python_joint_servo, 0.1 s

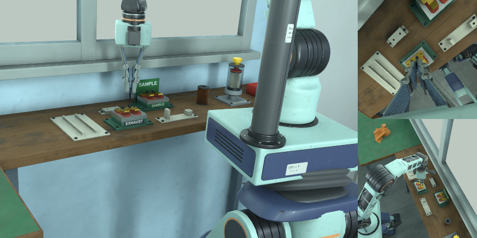R joints -9 27 29 108 -18 48 -119, 421 247 111, 1 -1 -100, -22 -97 0, 4. Torso joints 316. Camera -705 610 454, 85 -40 -35, -39 -92 8
arm.servo_j([-0.166, 0.472, 0.503, 1.893, -0.316, 0.845, -2.083])
arm.gripper.move(0.004)
torso.move(0.316)

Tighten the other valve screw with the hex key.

arm.servo_j([-0.162, 0.499, 0.501, 1.902, -0.330, 0.813, -2.100])
arm.gripper.move(0.000)
